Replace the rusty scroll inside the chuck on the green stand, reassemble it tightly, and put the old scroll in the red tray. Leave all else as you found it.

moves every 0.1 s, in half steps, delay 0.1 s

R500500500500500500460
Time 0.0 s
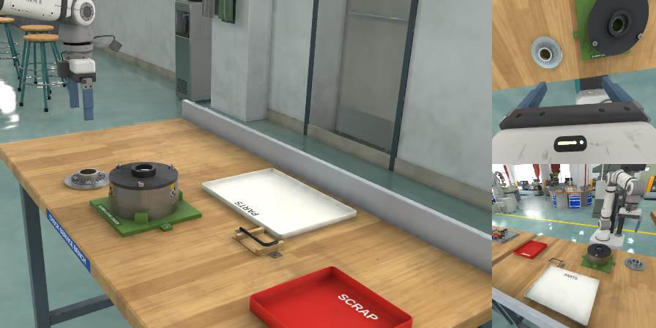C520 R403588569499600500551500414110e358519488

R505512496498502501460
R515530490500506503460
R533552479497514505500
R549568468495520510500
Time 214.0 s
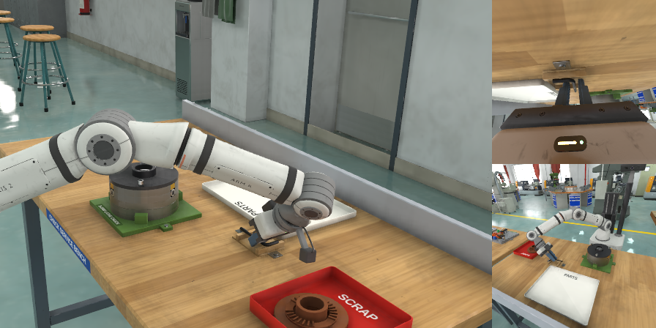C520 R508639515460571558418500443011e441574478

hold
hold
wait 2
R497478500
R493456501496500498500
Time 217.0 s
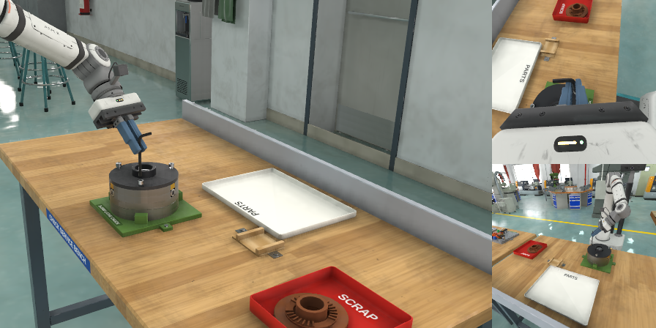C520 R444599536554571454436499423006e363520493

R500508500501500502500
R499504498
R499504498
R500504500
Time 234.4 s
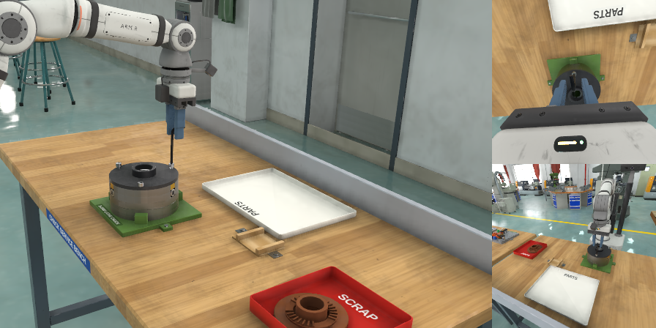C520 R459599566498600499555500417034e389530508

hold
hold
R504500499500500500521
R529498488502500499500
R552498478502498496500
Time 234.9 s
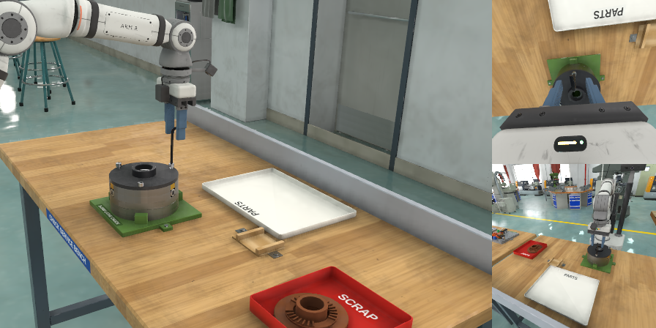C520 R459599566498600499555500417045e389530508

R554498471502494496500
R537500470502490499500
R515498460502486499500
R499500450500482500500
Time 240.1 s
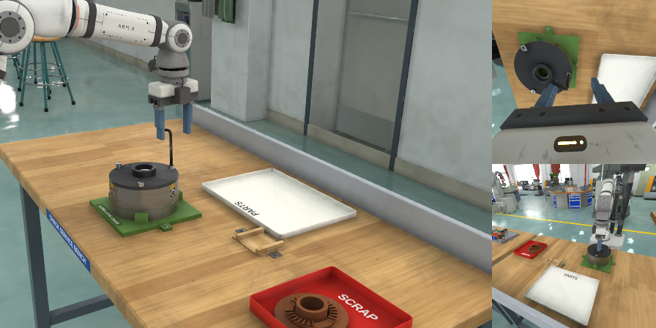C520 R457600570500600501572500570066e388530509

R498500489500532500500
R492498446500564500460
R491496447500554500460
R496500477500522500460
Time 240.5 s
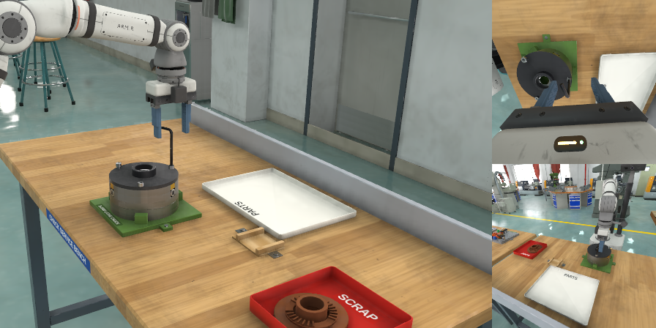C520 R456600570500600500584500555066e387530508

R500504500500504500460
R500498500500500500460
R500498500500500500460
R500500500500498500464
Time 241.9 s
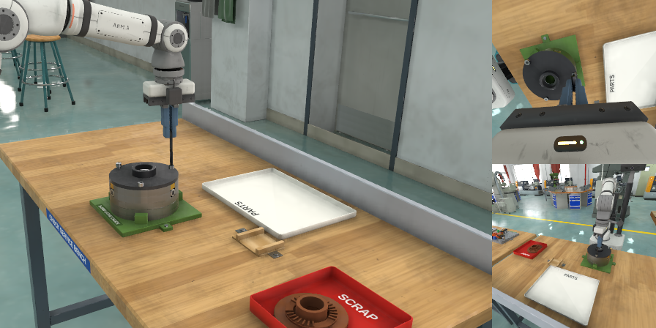C520 R455600567500600500592500538005e386529507

R510500499500590500500
R509500498500590500500
R507500496500586500500
R504500499499556498500
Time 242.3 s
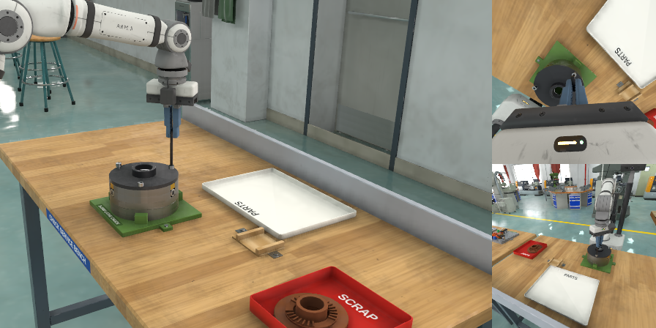C520 R457600567499600500597501476005e387530507

R502500499500524500500
hold
hold
R498500501498490501500
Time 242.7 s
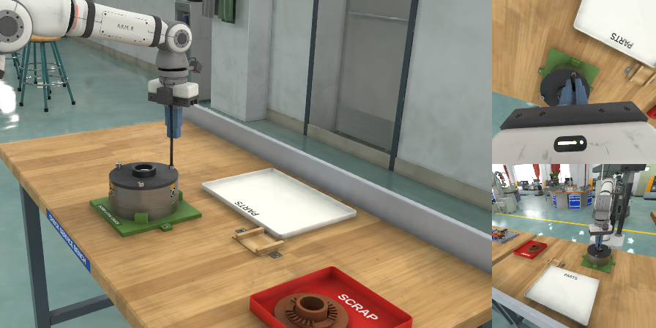C520 R458600567500600500589500454006e387529507

R500498503497480503500
R500488503498484501500
R497476500
R477472498502504499500
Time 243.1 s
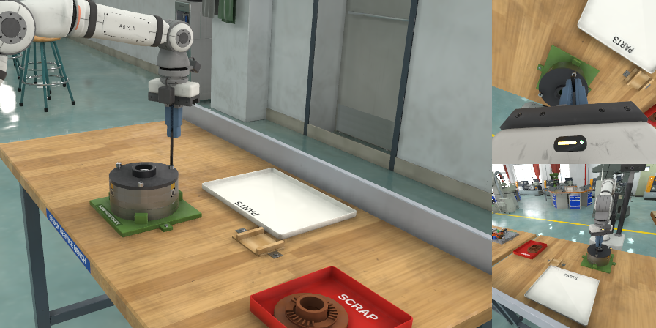C520 R458599567499600499593501462005e388530508

R454476495500512500500
R424486495498520501500
R403494492498524501500
R399500490500524500500
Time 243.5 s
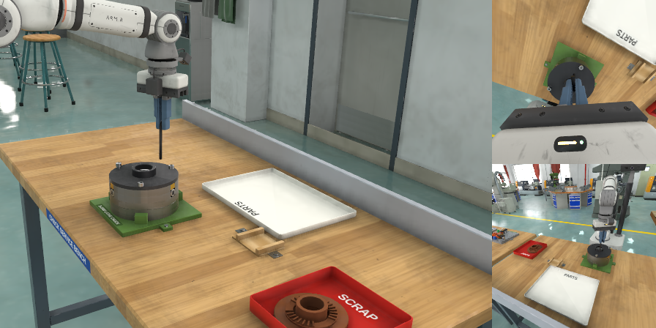C520 R449595567499600499590500455005e381526504

R407502491500522500500
R431504494498518501500
R455508497498512501500
R479506500
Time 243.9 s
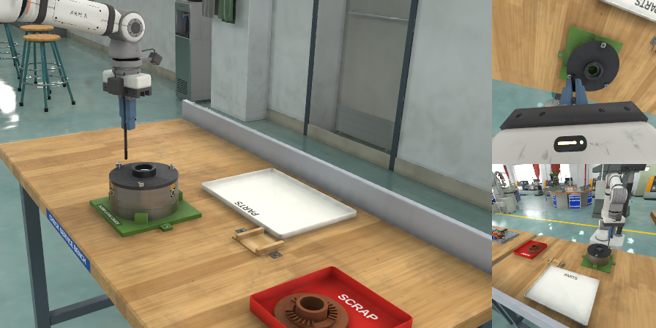C520 R430595565499600498581500442005e369521497

R492502499501502502500
hold
hold
R499502498
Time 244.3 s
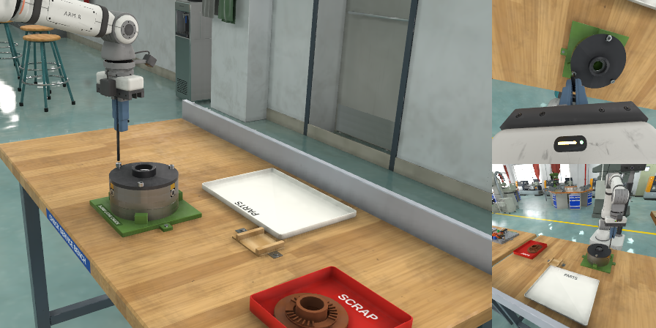C520 R427596564498600499580500439005e368521496

R497506497
R499506498
R500504500500496500500
R498504501500476500500
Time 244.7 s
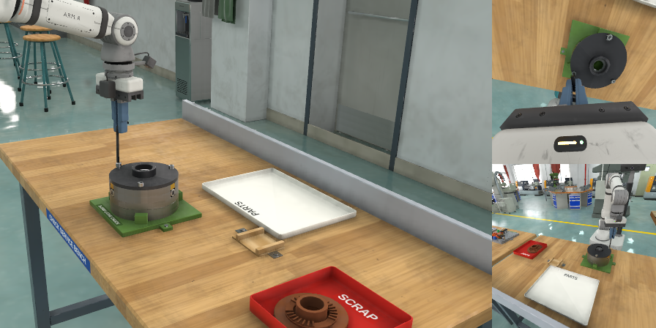C520 R427597564498600499580501440005e368521496

R498504501500468500500
R502502499500514500500
R506502498500560500500
R503502500500516500500
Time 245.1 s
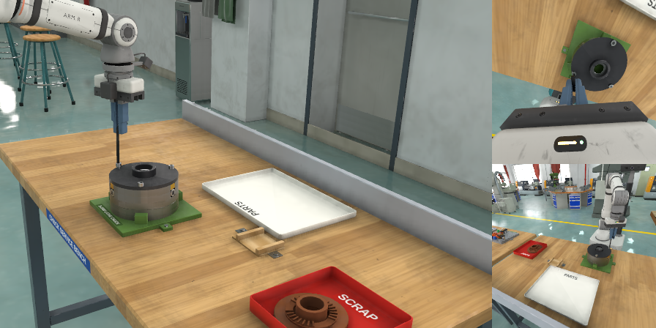C520 R427598564498600499584501445005e368521496

R497504505499454498500
R501504504499486498500
R506504500500546500500
R504506502503518500500
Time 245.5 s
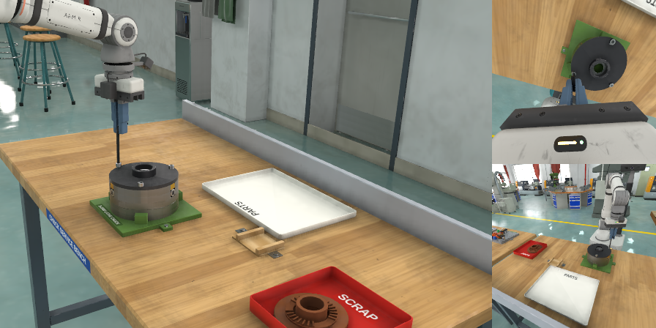C520 R427598565499600498583500444005e368521497

R498504501502460499500
R498502501500472497500
R502504499500518500500
R503504497500528500500
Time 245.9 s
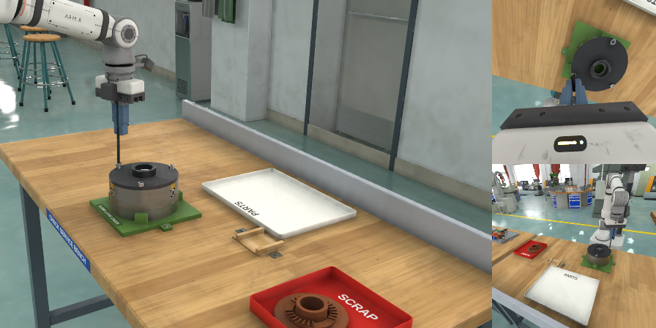C520 R427598565499600498584500445005e368521497

hold
hold
R502500499500516500500
R502500496500532500500
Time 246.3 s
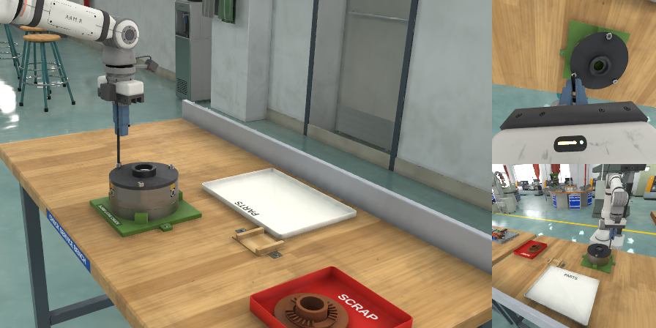C520 R427599564498600499576501435005e368521497

R502502496499538498500
R502502496499536498540
R500502497500522500500
hold
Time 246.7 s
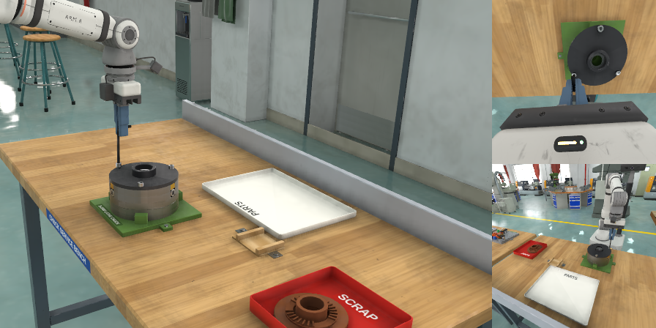C520 R428599564498600499559500419005e368521496

R500502500
hold
hold
hold
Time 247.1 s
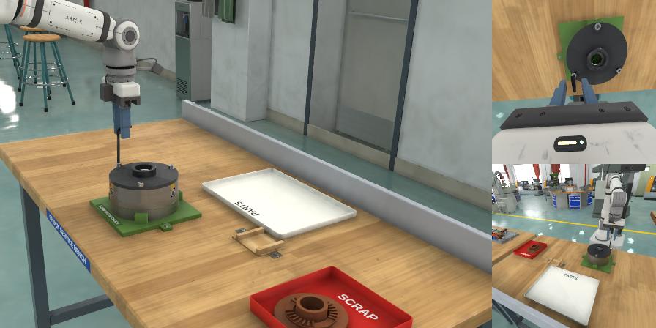C520 R428599564498600499556500417034e368521496

hold
R506500498500500500521
R528498486
R550496475500500497500
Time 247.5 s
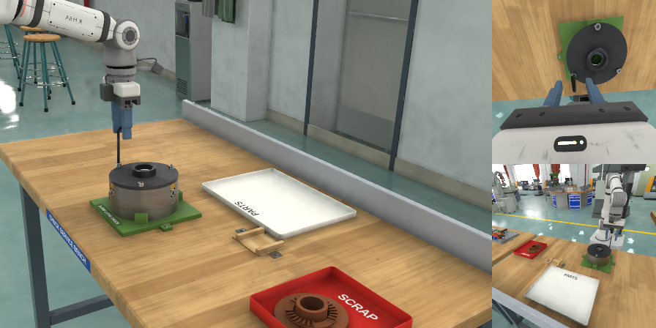C520 R428599564498600499556500417045e369521496

R550498469502496496500
R535500470502490499500
R515500460500484500500
R502500451499482498500
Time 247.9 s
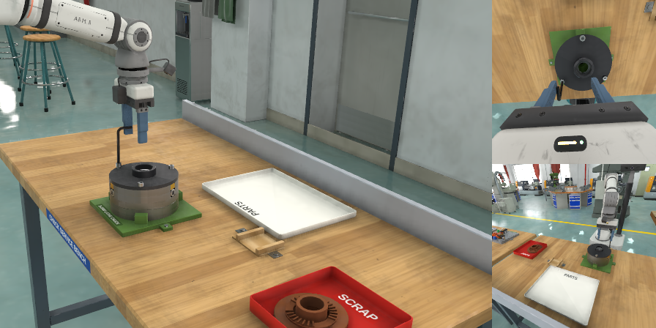C520 R437599558499600500559500419066e371521495

R476498452499482498500
R458498465500480500500
R448500489500480500500
R450500512500480500500
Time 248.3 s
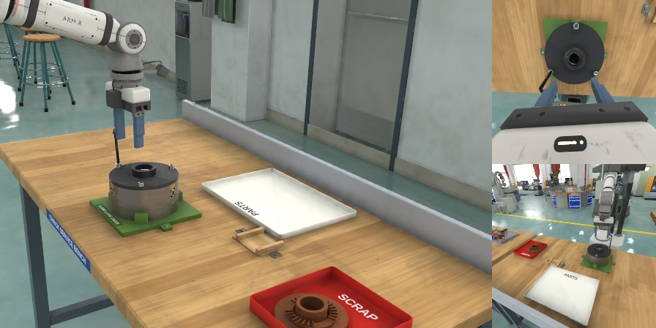C520 R434599549500600500569500428066e365519489

R465500539500480500500
R486500557500480500500
R513500563500480500500
R534500558500480500500
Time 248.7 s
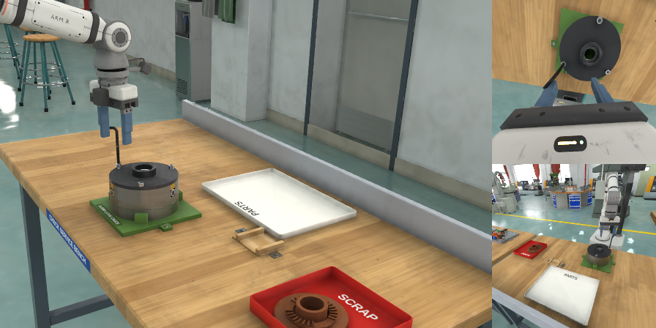C520 R426599555500600500579500438066e364519490

R553500539500480500500
R560502517500482500500
R552502486501482502500
R538500464500480500500
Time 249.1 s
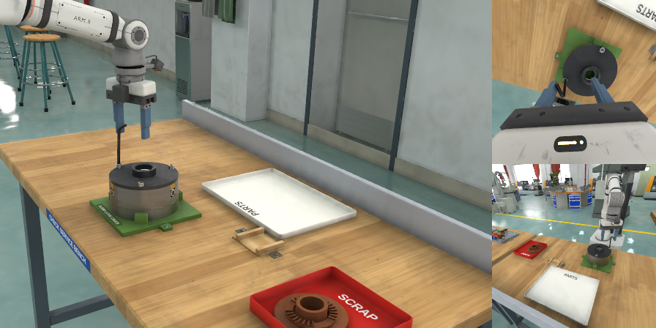C520 R436599564500600500587500450066e372522498

R513498448500480500500
R489500445500480500500
R465500457502480499500
R451500477502480499500
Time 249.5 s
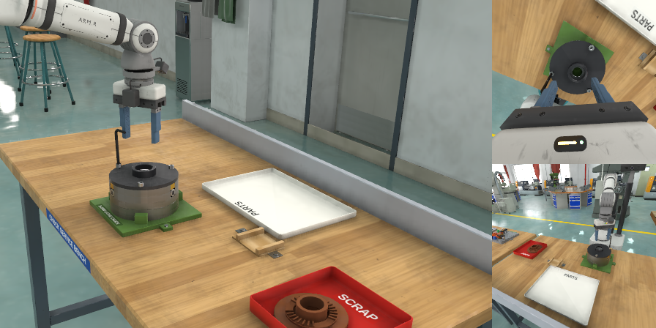C520 R439599555499600500593501463066e371521495

R448498508500482500500
R455500534498482501500
R475500556498480501500
R494500566500480500500
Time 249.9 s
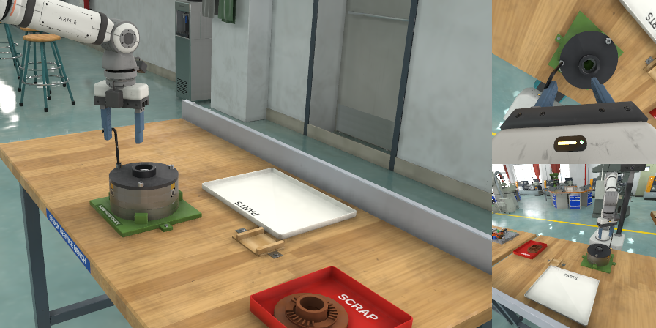C520 R430599555500600500597500476066e365520491

R521500564500480500500
R539502551500480500500
R551502525500480500500
R553500496500482500500
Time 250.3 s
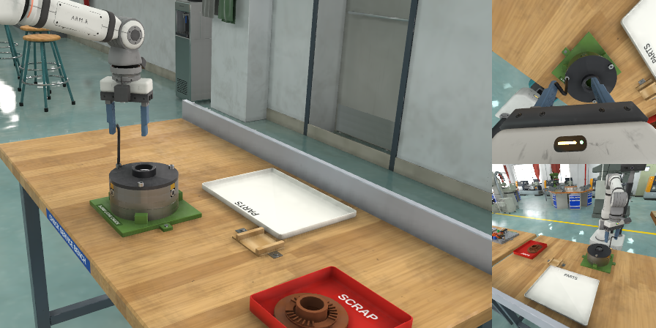C520 R432599568500600500600500491066e372522500

R542498469502482499500
R524500452502480499500
R499500445502480499500
R478500450500480500500
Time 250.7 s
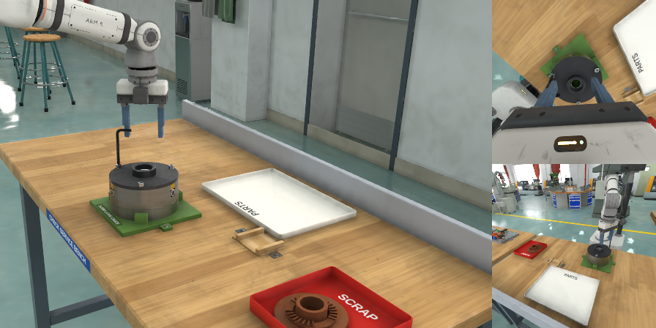C520 R441599563500600500600500505066e375523500

R457500472500480500500
R446500496500480500500
R447500528498480501500
R458500550498480501500
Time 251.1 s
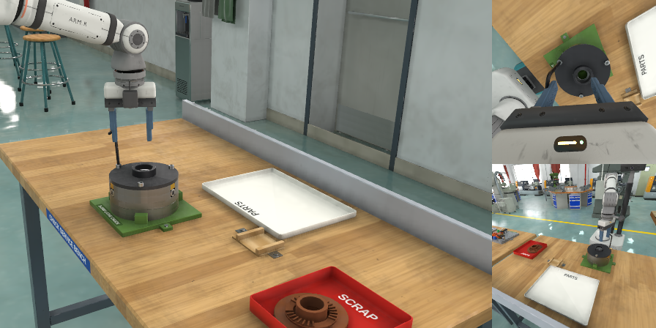C520 R434600557500600501598500520066e368521493

R480500565500482500500
R501500565500482500500
R526500554500480500500
R543502534500480500500
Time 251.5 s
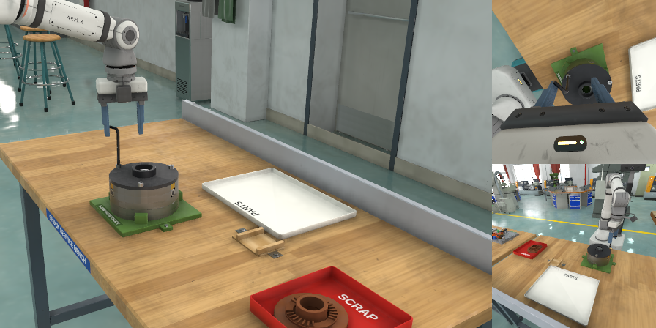C520 R429599569500600500594500533066e370522499

R551500503500480500500
R550500478502482499500
R534500457502482499500
R512500447500480500500
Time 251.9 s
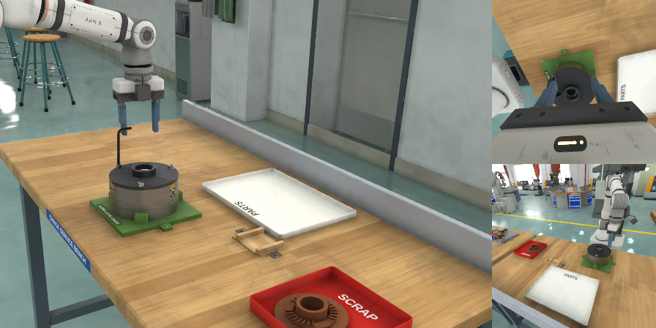C520 R438600571500600500589500546066e376525504

R485498449500480500500
R463498464500480500500
R444500488500480500500
R438500514500480500500
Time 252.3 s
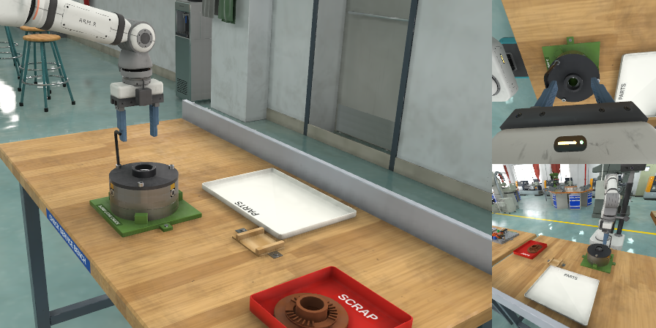C520 R437600562500600501581500559066e372522497

R446500539500480500500
R461500556500482500500
R482500556500484500500
R497500540500492500500
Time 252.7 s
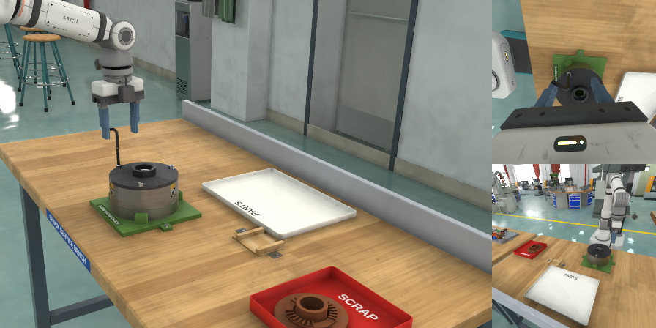C520 R426600568500600501572499570066e368521497

R498500489500530500500
R492500446501566502460
R491498447501554502460
R496498477500522500460
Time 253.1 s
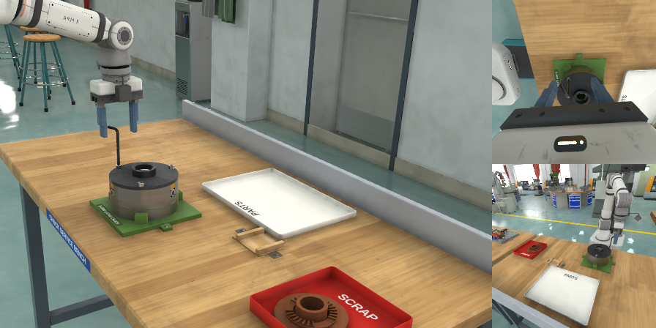C520 R424600567500600501583500555066e367521496

R500502500497504500460
R500500500500500500460
R500500500500500500460
R500500500500500500462
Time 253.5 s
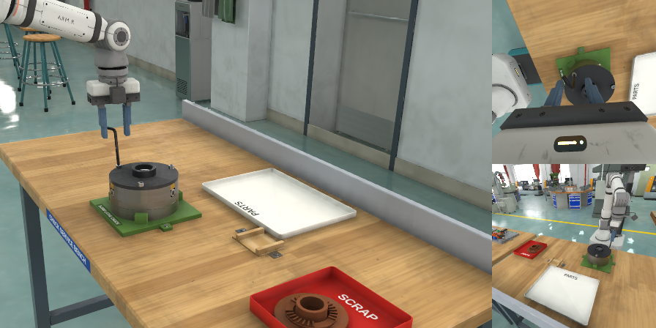C520 R424600565500600500589500546038e366520494

hold
hold
hold
hold
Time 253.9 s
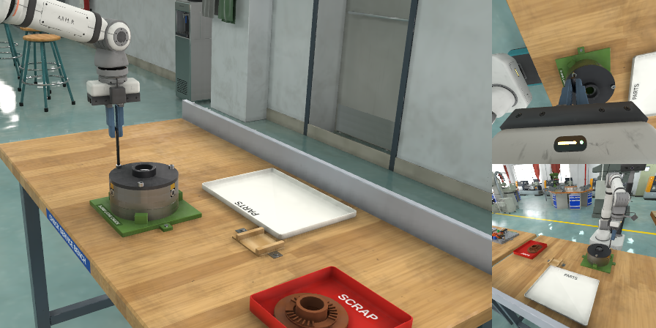C520 R424600565500600500589500546006e366520495

hold
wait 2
R504500502500536500500
R507500502500572500500
R510500502500588500500
